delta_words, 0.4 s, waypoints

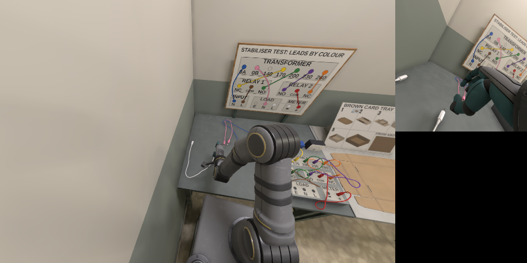R 103 660 412, -13 84 53, 33 -47 82, 12, tips 14 22 90, 15 57 92, 5 36 62. Base. Camera 765, 0 77 64, 100 0 0

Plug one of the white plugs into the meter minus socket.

R left 2 down 12 near 7 tipnear 3 cw 26 tipleft 14 open 1t500499500i501500500m500500500 B499500500
